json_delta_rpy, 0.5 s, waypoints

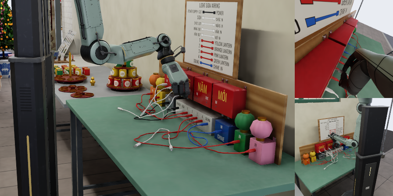R 500 182 128, 17 24 -96, 34 -92 -17, 0, tips 22 44 129, 25 65 132, 9 55 75, -14 52 67. Base. Camera 313 -1598 546, 1 97 -23, 100 -1 2

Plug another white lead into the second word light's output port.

{"arm": {"position": {"x": -5.1, "y": -2.2, "z": -1.0}, "rotation": {"roll": -0.1, "pitch": 0.1, "yaw": 0.0}, "thumb": {"thumb_x": 2.6, "thumb_y": 10.5, "thumb_z": -5.5}, "index": {"index_x": 2.4, "index_y": -11.5, "index_z": -7.5}, "middle": {"middle_x": 0.0, "middle_y": 0.0, "middle_z": -1.0}, "ring": {"ring_x": 0.0, "ring_y": 1.0, "ring_z": -1.0}}}
